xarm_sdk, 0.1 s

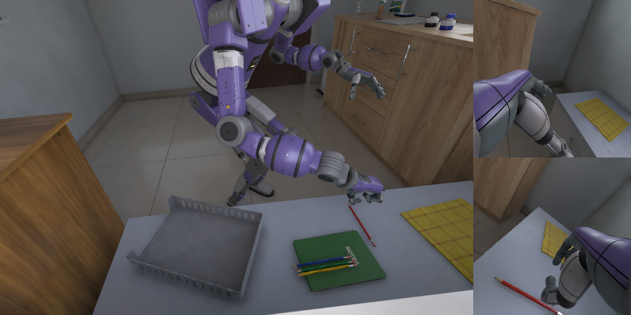R 574 -130 87, 20 12 -97, 70 68 23, 11, tips 17 28 107, 17 66 108, 6 43 75, -10 40 66. L 418 261 273, 50 -58 -64, -79 -61 -6, 96, tips 15 12 123, 21 -106 124, 4 -106 125, -13 -107 122. Camera 617 -750 657, -55 59 -59, 76 65 -7
right.set_servo_cartesian([573.7, -129.9, 86.8, 166.8, 2.6, 133.5])
right.set_gripper_position(101)
right.move_thumb(17.3, 28.1, 106.5)
right.move_index(17.4, 65.7, 107.9)
right.move_middle(6.1, 43.4, 74.6)
right.move_ring(-10.0, 40.3, 65.9)
left.set_servo_cartesian([418.4, 261.3, 273.0, -174.6, -49.7, -56.6])
left.set_gripper_position(850)
left.move_thumb(15.0, 12.0, 123.1)
left.move_index(21.1, -105.7, 124.2)
left.move_middle(4.0, -106.2, 125.3)
left.move_ring(-12.6, -106.9, 121.5)

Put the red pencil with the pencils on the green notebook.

right.set_servo_cartesian([585.5, -128.0, 72.5, 174.3, -4.6, 134.3])
right.set_gripper_position(103)
right.move_thumb(17.3, 28.0, 106.6)
right.move_index(17.6, 66.0, 107.5)
right.move_middle(6.0, 43.4, 74.7)
right.move_ring(-10.0, 40.3, 65.8)
left.set_servo_cartesian([418.4, 261.2, 272.9, -174.7, -49.7, -56.6])
